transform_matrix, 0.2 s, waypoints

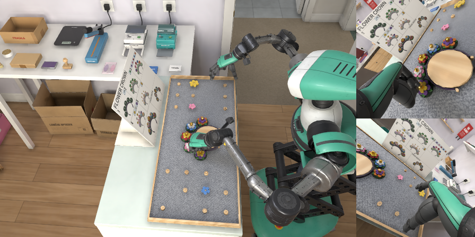R 448 -270 151, 0 0 -100, 100 1 0, 96, tips 15 -12 123, 24 106 124, 7 106 126, -10 40 66, -21 39 59. L 545 99 57, 1 0 -100, -87 49 -1, 0, tips 21 -44 80, 17 -48 125, 6 -44 74, -10 -40 66, -22 -39 60. Base. Camera 515 883 1190, 10 -64 -76, -99 -9 -5
right matrix: -0.011 1.000 0.000 0.448 1.000 0.011 0.003 -0.270 0.003 0.000 -1.000 0.151; gripper: 0.096; thumb: 0.015 -0.012 0.123; index: 0.024 0.106 0.124; middle: 0.007 0.106 0.126; ring: -0.010 0.040 0.066; little: -0.021 0.039 0.059
left matrix: -0.486 -0.874 0.008 0.545 -0.874 0.486 -0.004 0.099 -0.001 -0.009 -1.000 0.057; gripper: 0.000; thumb: 0.021 -0.044 0.080; index: 0.017 -0.048 0.125; middle: 0.006 -0.044 0.074; ring: -0.010 -0.040 0.066; little: -0.022 -0.039 0.060
base: 0.000 0.000 0.000

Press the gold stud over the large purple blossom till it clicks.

right matrix: -0.018 1.000 -0.005 0.448 1.000 0.018 0.001 -0.269 0.002 -0.004 -1.000 0.150; gripper: 0.095; middle: 0.007 0.107 0.125; ring: -0.010 0.039 0.066
left matrix: -0.497 -0.868 -0.003 0.543 -0.868 0.497 0.005 0.100 -0.002 0.005 -1.000 0.029; thumb: 0.023 -0.044 0.081; index: 0.017 -0.047 0.124; middle: 0.006 -0.043 0.075; little: -0.022 -0.039 0.061
base: 0.000 0.000 0.001
